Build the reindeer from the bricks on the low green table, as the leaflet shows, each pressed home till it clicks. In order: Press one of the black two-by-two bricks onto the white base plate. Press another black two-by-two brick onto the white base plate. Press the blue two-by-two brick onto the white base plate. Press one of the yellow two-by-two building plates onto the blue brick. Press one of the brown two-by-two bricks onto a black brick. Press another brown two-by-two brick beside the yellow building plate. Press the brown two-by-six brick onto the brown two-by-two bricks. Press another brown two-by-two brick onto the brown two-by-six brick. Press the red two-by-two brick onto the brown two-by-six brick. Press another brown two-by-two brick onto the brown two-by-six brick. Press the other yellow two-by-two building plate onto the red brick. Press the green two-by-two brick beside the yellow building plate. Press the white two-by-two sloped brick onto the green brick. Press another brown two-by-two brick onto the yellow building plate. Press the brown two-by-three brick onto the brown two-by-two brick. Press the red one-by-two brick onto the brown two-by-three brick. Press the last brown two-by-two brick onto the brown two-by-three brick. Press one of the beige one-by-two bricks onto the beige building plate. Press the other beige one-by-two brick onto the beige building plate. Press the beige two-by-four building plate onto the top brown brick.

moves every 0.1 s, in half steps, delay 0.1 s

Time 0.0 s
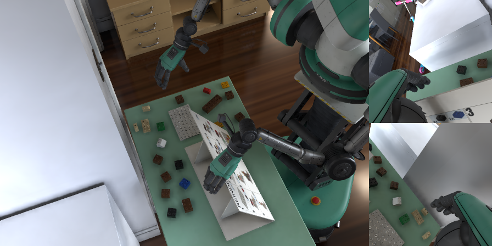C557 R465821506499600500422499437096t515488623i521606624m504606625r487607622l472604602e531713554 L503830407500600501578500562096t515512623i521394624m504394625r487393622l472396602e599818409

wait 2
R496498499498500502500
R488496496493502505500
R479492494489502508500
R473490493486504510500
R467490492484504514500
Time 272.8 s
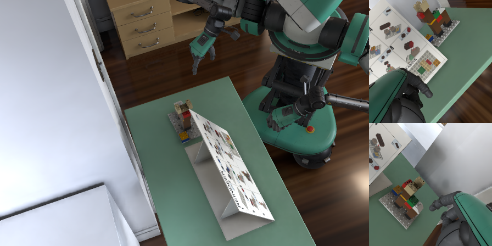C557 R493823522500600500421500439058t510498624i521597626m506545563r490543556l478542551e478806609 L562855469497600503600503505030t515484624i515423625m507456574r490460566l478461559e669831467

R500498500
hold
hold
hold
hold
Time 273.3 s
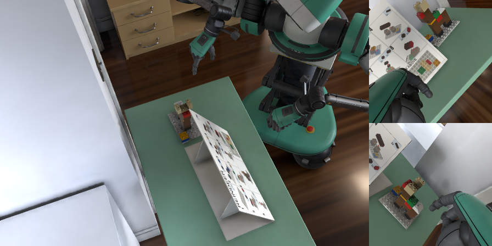C557 R493823522500600500421500439058t510498624i521597626m506545563r490543556l478542551e478806609 L562855469497600503600503505030t515484624i515423625m507456574r490460566l478461559e669830467

done
